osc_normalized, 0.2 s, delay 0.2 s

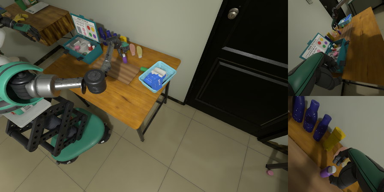R 658 -293 814, 1 1 -100, 99 16 1, 36, tips 15 21 124, 24 72 125, 7 72 125, -10 40 66, -22 39 59. L 415 349 922, 9 -14 -99, -49 86 -17, 22, tips 15 -29 125, 21 -65 125, 4 -65 126, -13 -66 122, -28 -68 109. Base. Camera 31 -874 1528, 42 30 -86, 47 -88 -7

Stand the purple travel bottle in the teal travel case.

[0.005, 0.004, -0.027, -0.008, -0.008, 0.000, 0.25, 0.000, 0.000, 0.000, 0.000, 0.000, 0.000, 0.000, 0.000, 0.000, 0.000, 0.000, 0.000, 0.000, 0.000, 0.000, 0.000, 0.000, 0.000, 0.000, 0.000, 0.000, 0.54, 0.000, 0.000, 0.000, 0.000, 0.000, 0.000, 0.000, 0.000, 0.000, 0.000, 0.000, 0.000, 0.000, 0.000, 0.000, 0.000, 0.000, 0.000]
